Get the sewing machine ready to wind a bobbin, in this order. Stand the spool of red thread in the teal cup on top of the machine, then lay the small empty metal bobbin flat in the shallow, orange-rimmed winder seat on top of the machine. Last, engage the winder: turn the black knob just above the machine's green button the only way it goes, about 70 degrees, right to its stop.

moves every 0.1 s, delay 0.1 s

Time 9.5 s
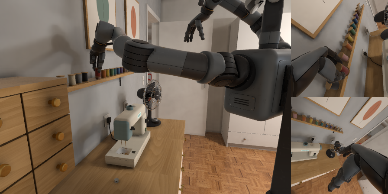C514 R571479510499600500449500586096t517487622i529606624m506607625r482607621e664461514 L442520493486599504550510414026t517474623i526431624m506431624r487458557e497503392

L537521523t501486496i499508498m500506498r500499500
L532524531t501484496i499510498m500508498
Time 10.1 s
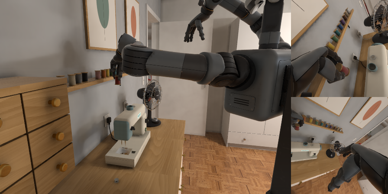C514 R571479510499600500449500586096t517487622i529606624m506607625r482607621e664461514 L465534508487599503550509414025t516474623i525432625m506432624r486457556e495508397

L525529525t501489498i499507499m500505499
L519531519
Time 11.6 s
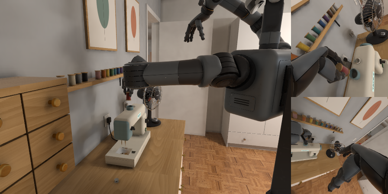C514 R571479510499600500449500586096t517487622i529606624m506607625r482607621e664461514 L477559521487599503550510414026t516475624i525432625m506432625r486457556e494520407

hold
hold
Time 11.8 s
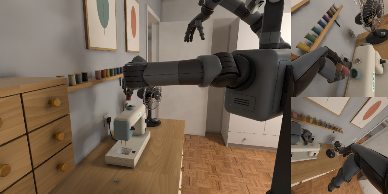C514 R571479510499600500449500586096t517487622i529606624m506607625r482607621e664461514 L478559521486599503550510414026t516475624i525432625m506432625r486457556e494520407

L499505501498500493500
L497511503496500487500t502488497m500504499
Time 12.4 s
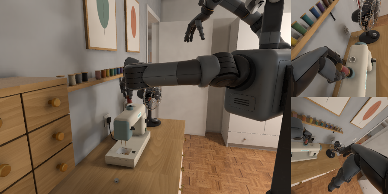C514 R571479510499600500449500586096t517487622i529606624m506607625r482607621e664461514 L477565523509599496550492414026t517474624i525432625m506432625r486457556e495521413

L500506500t502488497m500505498
hold
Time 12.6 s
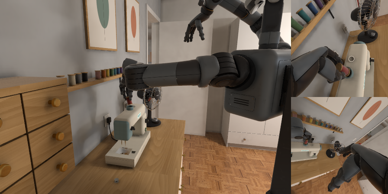C514 R571479510499600500449500586096t517487622i529606624m506607625r482607621e664461514 L477567523512599494550489414026t517474624i525432625m506432625r486457556e495522414

hold
L500500500
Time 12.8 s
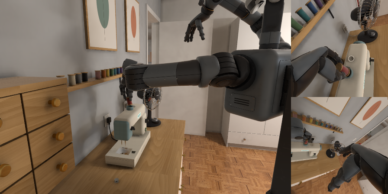C514 R571479510499600500449500586096t517487622i529606624m506607625r482607621e664461514 L477567523512599495550489414026t517474624i525432625m506432625r486457556e495522414

hold
hold
hold
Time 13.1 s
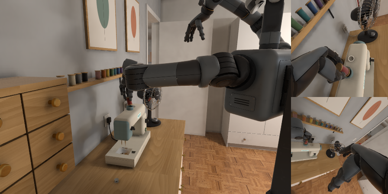C514 R571479510499600500449500586096t517487622i529606624m506607625r482607621e664461514 L477567523512599495550490414026t517474624i525432625m506432624r486457556e495522414

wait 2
L501501499
L501503500
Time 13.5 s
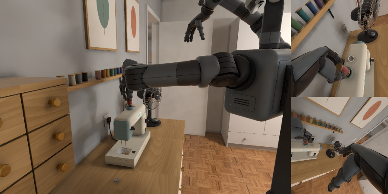C514 R571479510499600500449500586096t517487622i529606624m506607625r482607621e664461514 L477567523512599495550490414026t517474624i525432625m506432624r486457556e495522414

L500505500
L499505500
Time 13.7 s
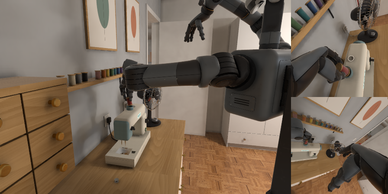C514 R571479510499600500449500586096t517487622i529606624m506607625r482607621e664461514 L477568523512599495550490414026t517474624i525432625m506432624r486457556e495523414

L498504500
L498502501
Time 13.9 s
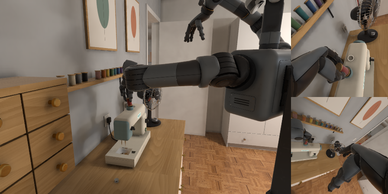C514 R571479510499600500449500586096t517487622i529606624m506607625r482607621e664461514 L477569523512599495550490414026t517474624i525432625m506432624r486457556e495523414

L499503500501500502500
L501503499502500504500
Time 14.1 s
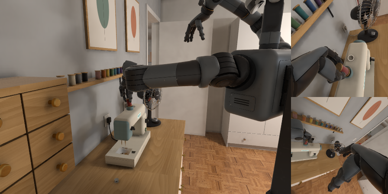C514 R571479510499600500449500586096t517487622i529606624m506607625r482607621e664461514 L477570523512599495550490414026t517474624i525432625m506432624r486457556e495523414

L504505498503499508500
L506506497505499511500
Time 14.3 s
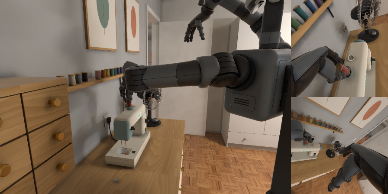C514 R571479510499600500449500586096t517487622i529606624m506607625r482607621e664461514 L477571523509600496550492414026t517474624i525432625m506432624r486457556e495524413

L507508497505500512500t500486497
L506508497504501510500t501485496i499508497
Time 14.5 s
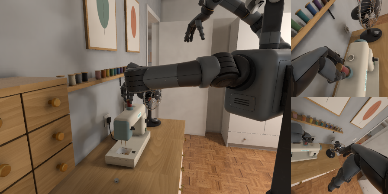C514 R571479510499600500449500586096t517487622i529606624m506607625r482607621e664461514 L478572523501600499551499414026t517474624i525432625m506432624r486457556e495525411

L504507499503501506500
L501506500501500502500i499508498
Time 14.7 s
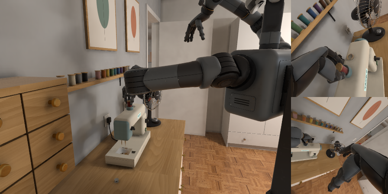C514 R571479510499600500449500586096t517487622i529606624m506607625r482607621e664461514 L479573522494600502551505414026t516474624i525432625m506432624r486457556e495526409

Lm500506498
L500501500
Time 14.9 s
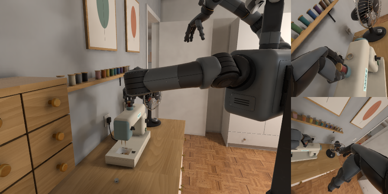C514 R571479510499600500449500586096t517487622i529606624m506607625r482607621e664461514 L479575522491600504550508414026t516474623i525432624m506432624r486457556e495527408

Lt501488498i500508499m500505499
Lt501489498i500507499m500504499
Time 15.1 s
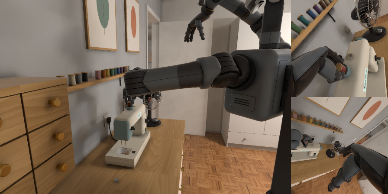C514 R571479510499600500449500586096t517487622i529606624m506607625r482607621e664461514 L479575522491600504550508414026t516474623i525432625m506432624r486457556e495527408

Lt501492498i500505499m500503499
L500501500t500497499i500502499m500501499
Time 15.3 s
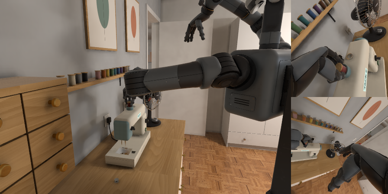C514 R571479510499600500449500586096t517487622i529606624m506607625r482607621e664461514 L479575522491600504550508414026t516474624i525432625m506432625r486457556e495527408

Lt500500499i500499500m500499500
Lt500501500i500498500
Lt500501500i500498500m500498500
Lt500502500i500498500m500497500
Lt501506500i500495500m500494500r500501502
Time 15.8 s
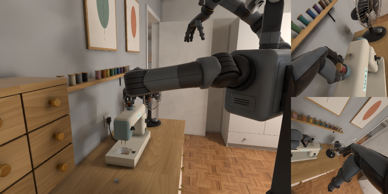C514 R571479510499600500449500586096t517487622i529606624m506607625r482607621e664461514 L479575522491600503550508414030t516476623i526429625m506430624r486457556e495527408

Lr500501505
Lm500497500r500501505
